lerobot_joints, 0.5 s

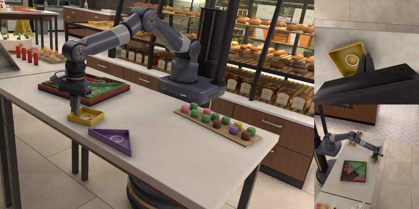R joints 4 73 32 0 75 -25, 716 -48 844, 0 0 -100, 35 -94 0, 3. Torso joints 491. Base. Camera 1285 745 1269, -75 -55 -36, -62 78 11
{"j1.pos": 4.2, "j2.pos": 72.6, "j3.pos": 32.3, "j4.pos": 0.2, "j5.pos": 74.9, "j6.pos": -24.8, "grip.pos": 3, "t1.pos": 491.3, "forward.pos": 0.0, "left.pos": 0.0, "turn_left.pos": 0.0}

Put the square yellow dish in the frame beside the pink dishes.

{"j1.pos": 4.4, "j2.pos": 70.0, "j3.pos": 32.2, "j4.pos": 0.2, "j5.pos": 77.6, "j6.pos": -24.9, "grip.pos": 0, "t1.pos": 491.3, "forward.pos": 0.0, "left.pos": 0.0, "turn_left.pos": 0.0}
